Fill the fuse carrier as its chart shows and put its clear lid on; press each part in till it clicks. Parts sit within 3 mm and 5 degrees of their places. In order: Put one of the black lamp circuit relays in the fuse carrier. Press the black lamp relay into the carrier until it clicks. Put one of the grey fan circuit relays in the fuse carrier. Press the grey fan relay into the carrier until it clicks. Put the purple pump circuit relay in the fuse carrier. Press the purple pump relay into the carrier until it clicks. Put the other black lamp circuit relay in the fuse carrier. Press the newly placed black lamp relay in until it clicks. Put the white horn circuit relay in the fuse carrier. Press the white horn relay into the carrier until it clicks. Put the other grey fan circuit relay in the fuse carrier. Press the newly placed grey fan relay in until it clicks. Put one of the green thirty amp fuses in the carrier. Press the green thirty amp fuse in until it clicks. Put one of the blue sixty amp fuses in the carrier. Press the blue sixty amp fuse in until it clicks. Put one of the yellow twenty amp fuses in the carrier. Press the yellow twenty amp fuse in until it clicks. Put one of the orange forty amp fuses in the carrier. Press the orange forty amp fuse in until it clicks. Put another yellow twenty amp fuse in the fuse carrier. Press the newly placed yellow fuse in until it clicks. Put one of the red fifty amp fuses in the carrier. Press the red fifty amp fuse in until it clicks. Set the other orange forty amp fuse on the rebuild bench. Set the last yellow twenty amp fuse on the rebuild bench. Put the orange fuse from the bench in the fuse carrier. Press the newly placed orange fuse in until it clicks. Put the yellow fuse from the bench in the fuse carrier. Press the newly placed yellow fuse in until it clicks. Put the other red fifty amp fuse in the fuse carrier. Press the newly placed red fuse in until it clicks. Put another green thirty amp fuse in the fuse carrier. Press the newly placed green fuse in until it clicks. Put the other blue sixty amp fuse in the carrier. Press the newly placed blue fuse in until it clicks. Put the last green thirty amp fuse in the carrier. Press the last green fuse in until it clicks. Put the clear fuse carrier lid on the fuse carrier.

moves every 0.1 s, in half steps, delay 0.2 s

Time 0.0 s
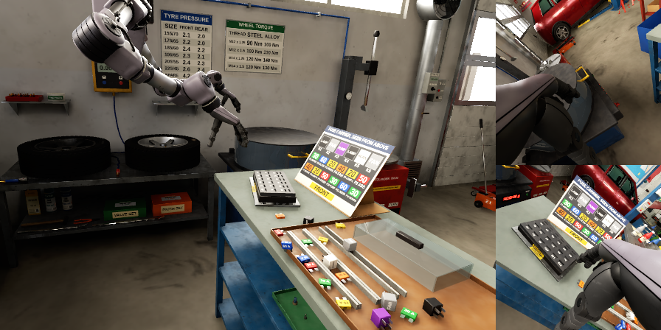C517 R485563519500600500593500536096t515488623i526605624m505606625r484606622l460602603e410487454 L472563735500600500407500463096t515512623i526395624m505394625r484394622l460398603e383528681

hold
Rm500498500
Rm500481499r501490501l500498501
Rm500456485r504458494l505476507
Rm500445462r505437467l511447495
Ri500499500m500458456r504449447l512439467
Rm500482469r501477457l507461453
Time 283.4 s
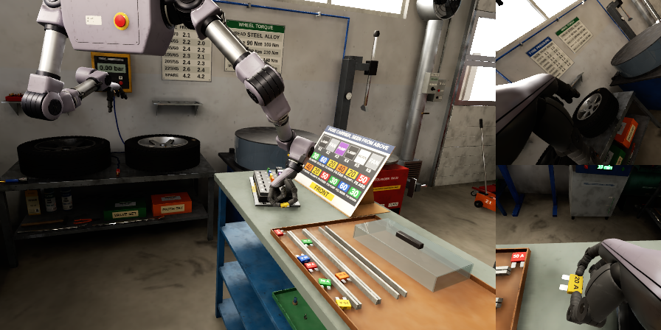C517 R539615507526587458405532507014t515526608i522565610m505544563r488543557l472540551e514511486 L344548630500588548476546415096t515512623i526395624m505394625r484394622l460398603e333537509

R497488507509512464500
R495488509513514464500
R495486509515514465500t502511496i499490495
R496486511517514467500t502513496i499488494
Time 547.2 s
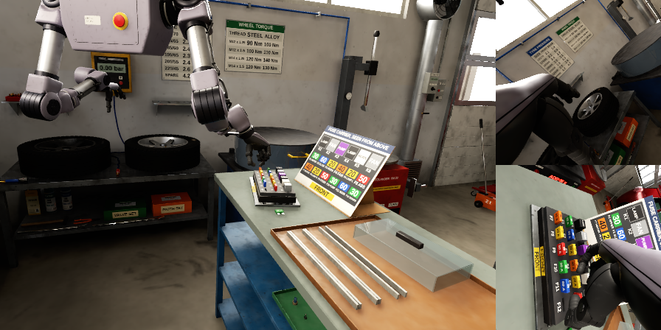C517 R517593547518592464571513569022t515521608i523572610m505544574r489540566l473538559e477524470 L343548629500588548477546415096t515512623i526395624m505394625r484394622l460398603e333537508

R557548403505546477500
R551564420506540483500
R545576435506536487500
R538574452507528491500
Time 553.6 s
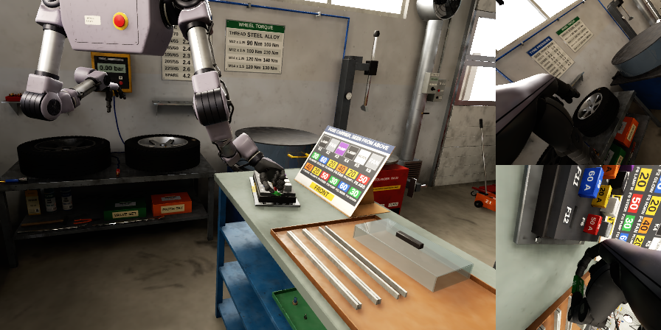C517 R532606514532553422575536555014t514526608i522564610m505545563r488543556l472540551e477527474 L343548629499588548477546415096t515512623i526395624m505394625r484394622l460398603e333537508

R492490503471476512500
R492492503471476512500
R492492503471476512500
R492494503472476514500
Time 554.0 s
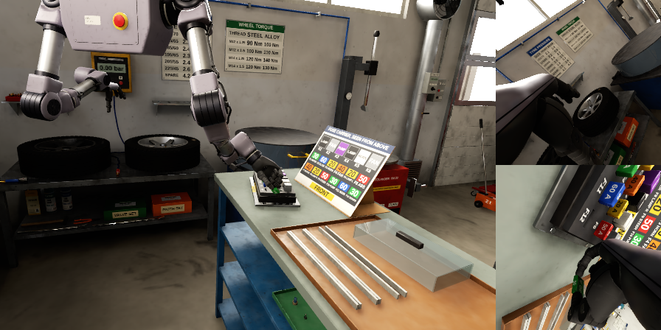C517 R531604514542540418562553558014t514526608i522564610m505545563r488543556l472540551e475528475 L343548629499588548477546415096t515512623i526395624m505394625r484394622l460398603e333537508

R493492505472478514500
R493494505472478514500
R493494505471476512500
R493494505472476514500
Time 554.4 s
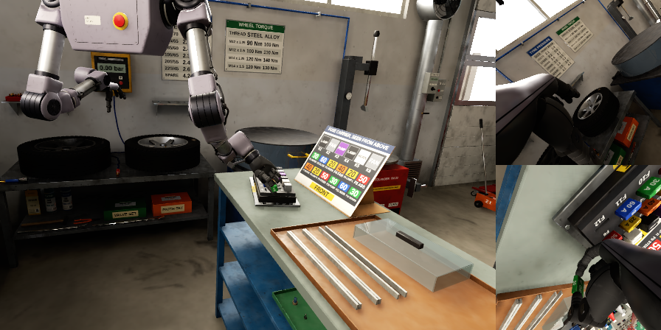C517 R530602515552528419546570554014t514526608i522564610m505545563r488543556l472540551e473529476 L343548629499588548477546415096t515512623i526395624m505394625r484394622l460398603e333537508

R493494505472476514500
R493494507472478514500
R493494507472478514500
R493494507472478514500
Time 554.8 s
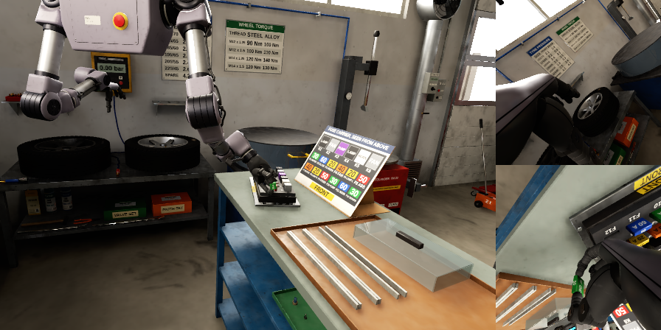C517 R529600516563518425530584545014t514526608i522564610m505545563r488543556l472540551e471531477 L343548629499588548477546415096t515512623i526395624m505394625r484394622l460398603e333537508

R495496507472478514500
R495496509472476514500
R495496509474478514500
R495496505483486509500
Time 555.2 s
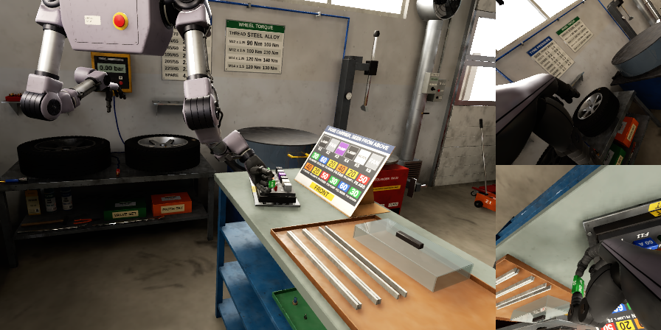C517 R528599518573510433515594530014t514526608i522564610m505545563r488543556l472540551e469532479 L343548629499588548477546415096t515512623i526395624m505394625r484394622l460398603e333537508

hold
R500500500498500500500
hold
R500500500500500500500
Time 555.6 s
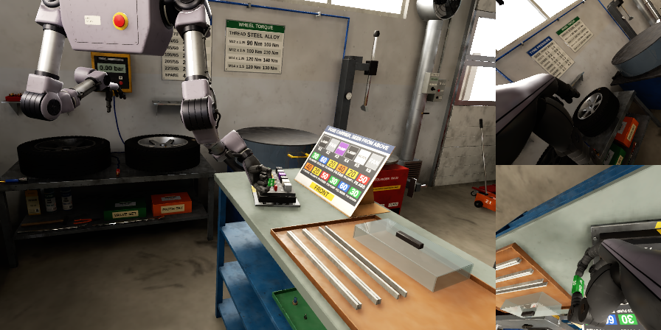C517 R527598519580507440506598519014t514526608i522564610m505545563r488543556l472540551e467533480 L343548629499588548477546415096t515512623i526395624m505394625r484394622l460398603e333537508

R500500500498498500500
R499498504489490506500
R495496509479482511500
R493496509474478514500
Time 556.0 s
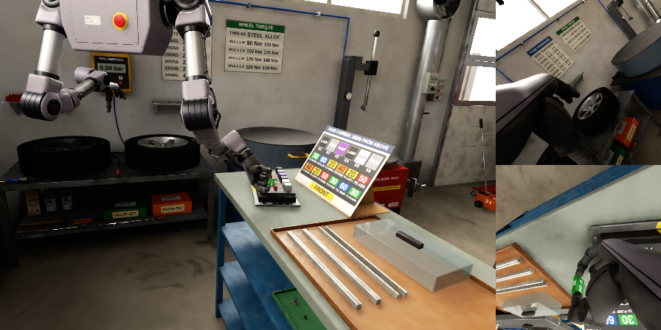C517 R527598519580507440506598519014t514526608i522564610m505545563r488543556l472540551e467533480 L343548629499588548477546415096t515512623i526395624m505394625r484394622l460398603e333537508

R495496509472478514500
R496496511472478514500
R496496511472476516500
R496498511472476516500
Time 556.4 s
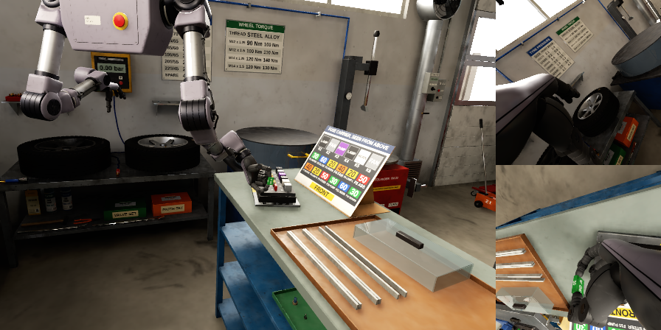C517 R527597521587505451495600502014t514526608i522564610m505545563r488543556l472540551e465534482 L343548629499588548477546415096t515512623i526395624m505394625r484394622l460398603e333537508

R496498511470478514500
R496498513470478514500
R496498511472478514500
R497498510472478514500
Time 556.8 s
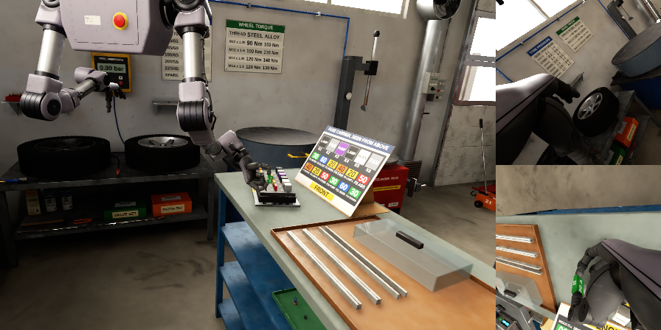C517 R526597524593506465486597480014t514526608i522564610m505545563r488543556l472540551e463535484 L343548629499588548477546415096t515512623i526395624m505394625r484394622l460398603e333537508

R497498510472478514500
R498498512476480514500
R497500510476480514500
R497500510476480514500
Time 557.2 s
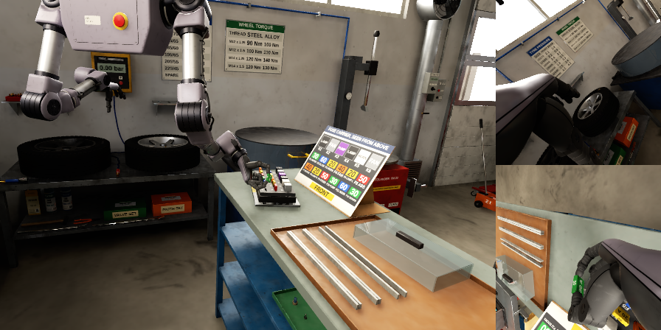C517 R526596527597510478481589458014t514526608i522564610m505545563r488543556l472540551e461536485 L343548629499588548477546415096t515512623i526395624m505394625r484394622l460398603e333537508

R497500510472478514500
R499500510472478514500
R500502512472478514500
R500502514472476516500
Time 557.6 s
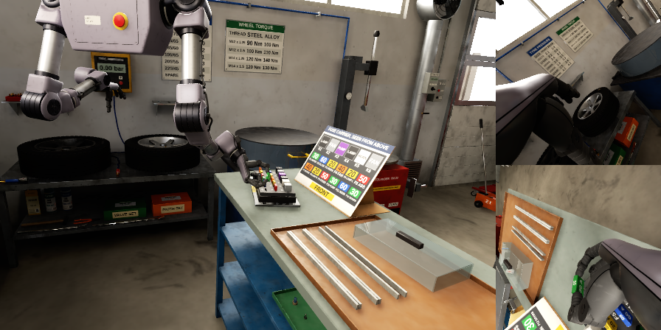C517 R525597530598517490480578440014t514526608i522564610m505545563r488543556l472540551e460536486 L343548629499588548477546415096t515512623i526395624m505394625r484394622l460398603e333537508

R498502514470476514500
R500502512472478514500
R500502512472478514500
R500502512470478514500
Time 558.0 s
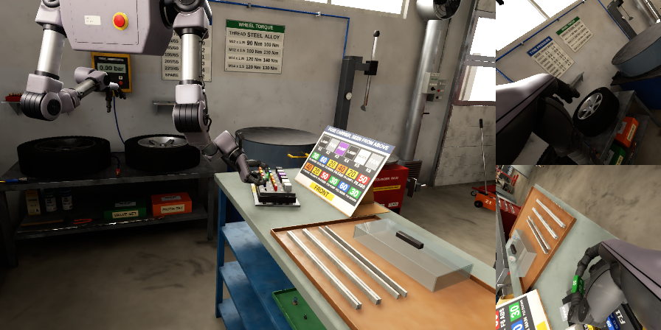C517 R525597533596527502484562423014t514526608i522564610m505545563r488543556l472540551e459537488 L343548629499588548477546415096t515512623i526395624m505394625r484394622l460398603e333537508

R498502514470478514500
R498502514471480512500
R500504512475484512500
R501516508485490506500
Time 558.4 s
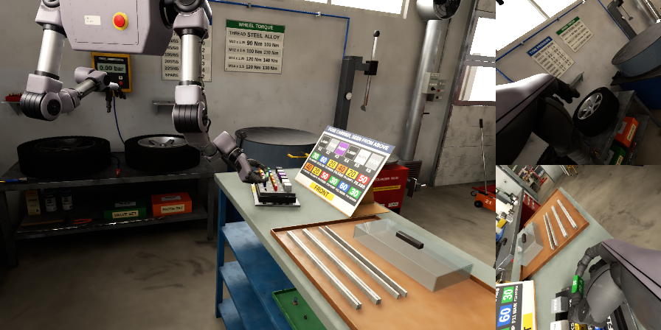C517 R525598536592538509492543410014t514526608i522564610m505545563r488543556l472540551e459538489 L343548629499588548477546415096t515512623i526395624m505394625r484394622l460398603e333537508

R501528504
R500530500
R498524498
R500514500
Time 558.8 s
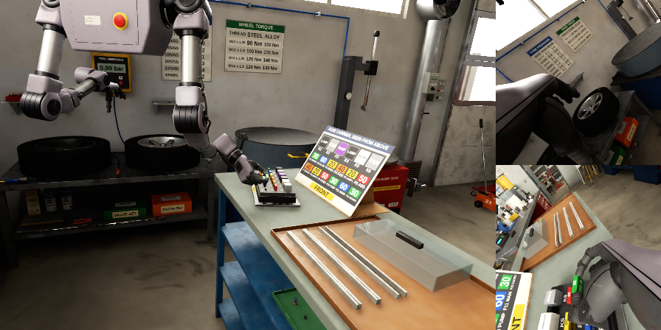C517 R525602538589544512497531405014t514526608i522564610m505545563r488543556l472540551e458539492 L343548629499588548477546415096t515512623i526395624m505394625r484394622l460398603e333537508

hold
hold
hold
R500508498
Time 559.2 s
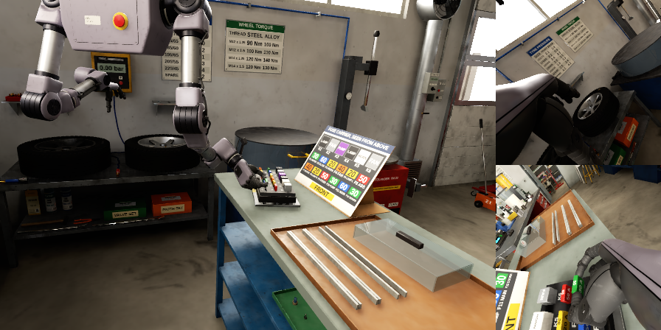C517 R524605538589544512497531405014t514526608i522564610m505545563r488543556l472540551e458539494 L343548629499588548477546415096t515512623i526395624m505394625r484394622l460398603e333537508

R500514500
R500516500
R500512502
R498512500
